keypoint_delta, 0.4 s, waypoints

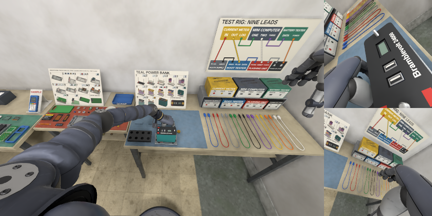R 316 181 223, 0 100 0, 34 0 94, 96, tips 15 -12 123, 21 106 124, 4 106 125, -13 107 122, -28 104 102. L 42 724 496, 0 100 0, -100 0 -5, 15, tips 15 -31 124, 24 -61 125, 7 -61 125, -10 -40 63, -21 -39 57. Base. Camera 741, 0 71 70, 100 0 0

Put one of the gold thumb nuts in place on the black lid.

R500500500 L500495500515499501485499499t501491498i499506498m500505498r500500496l500500496 B500500500
